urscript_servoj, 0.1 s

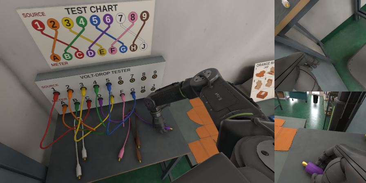R joints 70 40 -122 72 101 -72 -105, 382 -340 877, -3 -52 -86, -81 51 -28, 15, tips 13 27 104, 20 54 104, 5 54 104, -9 33 54, -18 33 49. L joints -52 5 0 114 0 -46 0, 123 222 793, -34 7 -94, -94 4 34, 81, tips 13 10 103, 18 -89 104, 3 -90 105, -11 -90 102, -24 -88 86. Torso joints 904. Base. Head -26 47. Camera 123 -35 1574, 61 -30 -73, -43 -90 0
servoj([1.2257, 0.7009, -2.1324, 1.2645, 1.7626, -1.2608, -1.8353]) # right
rq_move(208) # right
set_thumb([0.013, 0.027, 0.104]) # right
set_index([0.020, 0.054, 0.104]) # right
set_middle([0.005, 0.054, 0.104]) # right
set_ring([-0.009, 0.033, 0.054]) # right
set_little([-0.018, 0.033, 0.049]) # right
servoj([-0.9051, 0.0834, -0.0011, 1.9967, 0.0020, -0.7943, 0.0060]) # left
rq_move(0) # left
set_thumb([0.013, 0.010, 0.103]) # left
set_index([0.018, -0.089, 0.104]) # left
set_middle([0.003, -0.090, 0.105]) # left
set_ring([-0.011, -0.090, 0.102]) # left
set_little([-0.024, -0.088, 0.086]) # left
set_torso([0.904])
set_base([0.000, 0.000, 0.0000])
set_head([-0.4488, 0.8200])

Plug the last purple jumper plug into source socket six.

servoj([1.2306, 0.7073, -2.1305, 1.2723, 1.7654, -1.2642, -1.8294]) # right
rq_move(255) # right
set_thumb([0.013, 0.037, 0.101]) # right
set_index([0.019, 0.049, 0.103]) # right
set_middle([0.005, 0.048, 0.102]) # right
set_ring([-0.009, 0.033, 0.052]) # right
set_little([-0.017, 0.033, 0.047]) # right
set_base([0.000, 0.000, 0.0004])
